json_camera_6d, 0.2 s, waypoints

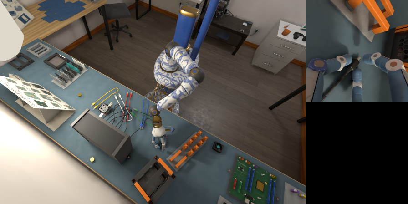R 59 292 923, 20 95 23, -68 30 -67, 24, tips 0 -19 146, 18 11 147, -17 11 146. Base. Camera 953, 7 -52 -85
{"arm": {"position": [0.059, 0.292, 0.923], "rotation": [0.706, 0.029, -0.707, -0.680, 0.304, -0.667], "gripper": 0.024, "thumb": [0.000, -0.019, 0.146], "index": [0.018, 0.011, 0.147], "middle": [-0.017, 0.011, 0.146]}, "base": [0.000, 0.000, 0.000]}

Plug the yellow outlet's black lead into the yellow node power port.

{"arm": {"position": [0.057, 0.295, 0.925], "rotation": [0.709, 0.035, -0.704, -0.679, 0.302, -0.669], "gripper": 0.010, "thumb": [0.000, -0.013, 0.147], "index": [0.010, 0.006, 0.147], "middle": [-0.012, 0.007, 0.147]}, "base": [0.000, 0.000, 0.000]}
